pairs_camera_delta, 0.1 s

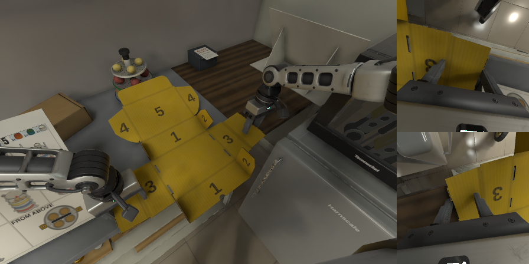R 195 -16 659, -15 71 69, -80 32 -51, 51. L -193 201 488, 3 63 78, -81 46 -35, 80. Base. Head -10 50. Camera 517, 0 -64 -77

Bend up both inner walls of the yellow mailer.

R: position x=-3 y=-5 z=-7 rotation rx=-2.5 ry=-2.9 rz=+2.5 | L: position x=+5 y=-2 z=+4 rotation rx=+0.3 ry=+0.5 rz=-0.4 grip=-1 | base forward=+0 left=+0 turn_left=+0.0
